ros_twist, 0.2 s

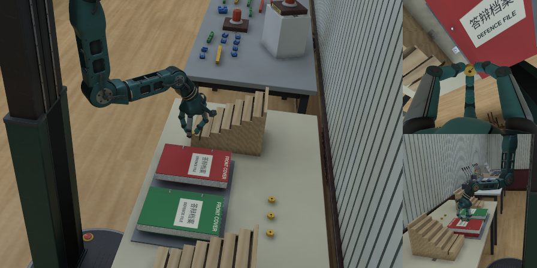R 349 211 874, 0 0 -100, -88 -48 0, 19, tips 0 -18 151, 15 9 152, -14 8 152. Base. Camera 565 -1264 1900, -10 82 -57, 99 16 6

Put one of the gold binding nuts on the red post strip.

twist: {linear: {x: 0.000, y: 0.000, z: 0.000}, angular: {x: 0.00, y: 0.00, z: 0.00}}
gripper: {position: 0.004}
thumb: {thumb_x: 0.000, thumb_y: 0.000, thumb_z: 0.000}
index: {index_x: 0.000, index_y: 0.000, index_z: 0.000}
middle: {middle_x: 0.000, middle_y: 0.000, middle_z: 0.000}
cmd_vel: {linear: {x: -0.157, y: 0.000}, angular: {z: 0.00}}
